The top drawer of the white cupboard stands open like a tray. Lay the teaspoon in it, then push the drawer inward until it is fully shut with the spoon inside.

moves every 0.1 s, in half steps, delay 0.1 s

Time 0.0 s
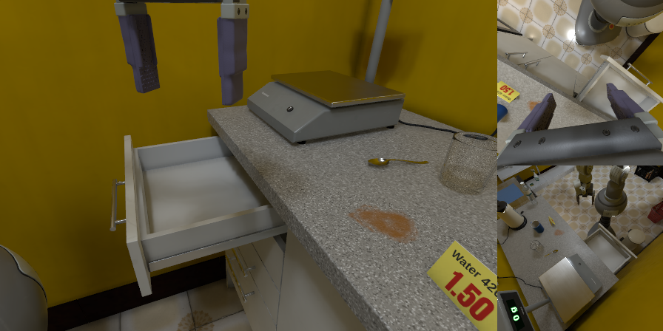C530 R485521321500600500408500540094e420417291

hold
R505502504501502498500
R515504509504504498500
R537510521508510496500
R560516534512516494491
R585522547517524491500
R602528558520528487491
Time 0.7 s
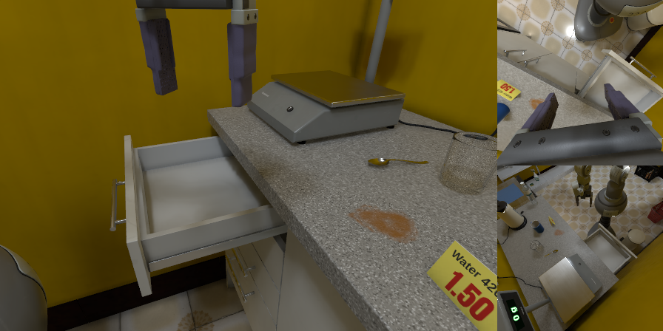C530 R490522324502600504410500544085e424418292

R614530565521532486500
R617532567522532484491
R620530567523534483500
R620530567523534480491
R621530565521534479500
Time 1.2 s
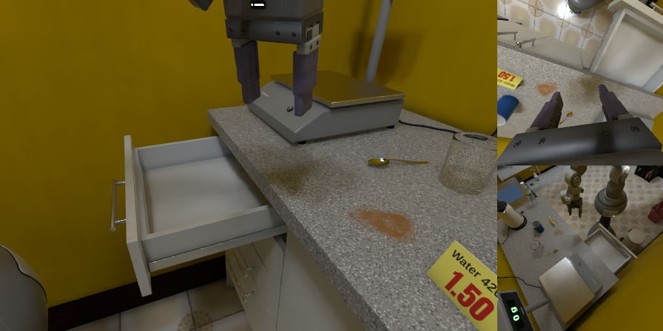C530 R513528337513598516422500563067e441424298

R621530565520532477490
R621530565518532476500
R622528564518534476491
R622528564517534475500
R622528564517534475491
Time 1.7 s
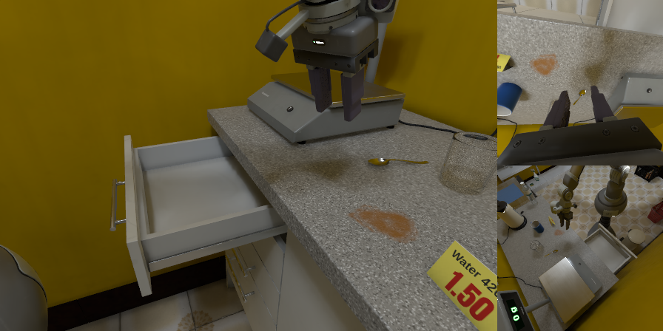C530 R538535350531592524439500579039e456434307

R621528563515532474500
R621526563514532473500
R622526561512534471500
R622526561509534472500
R619530559509534472500
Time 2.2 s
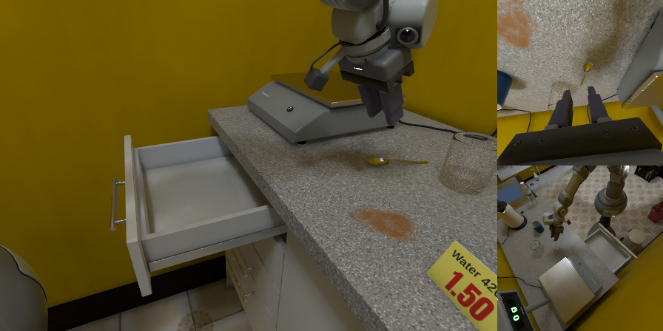C530 R564541363552582523460500592030e466449322

R616534556508532470500
R605544550506530472500
R591558542505526474500
R572570530504522478500
R555578520502518481500
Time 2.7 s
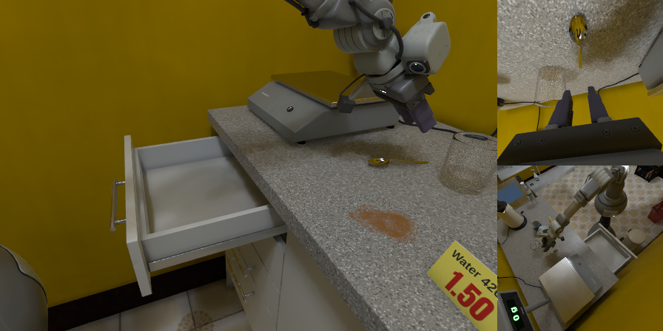C530 R587550374570570513482500598030e472477340

R539572512501512486500
R525558507500508490500
R513534503
R506516499501502496500
hold
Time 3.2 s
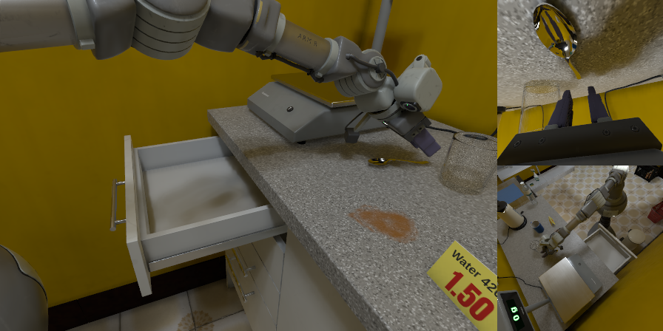C530 R596563377577564506491501600030e475501344

hold
hold
hold
R497500500
R493502500
R487504500
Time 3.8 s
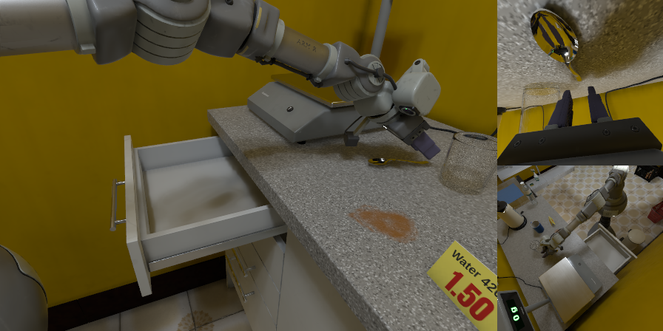C530 R596564377578563506492500600030e475502344

R486504499
R484504501
R486504499
R487504500500498500500
R487504500
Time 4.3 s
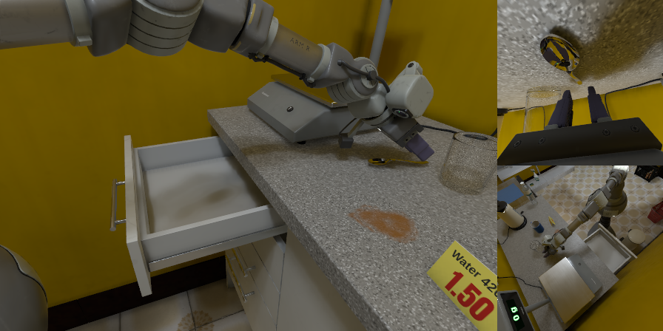C530 R593565377578563507492500600030e473499346

R487506497
R486506499
R486506499
R486504499
R486504499502498501500
